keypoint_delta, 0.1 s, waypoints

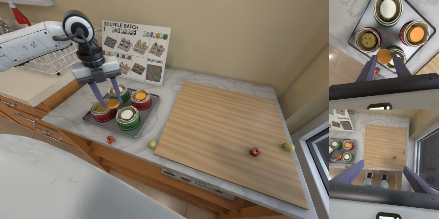R 164 -72 151, 14 94 31, 91 0 -42, 128. L -210 354 361, 1 100 0, 91 -1 42, 51. Head 25 48. Camera 464, 0 74 67, 100 0 0

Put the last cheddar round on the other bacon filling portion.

R501500499499500500500500502 L433504525494500498503499502 E499500
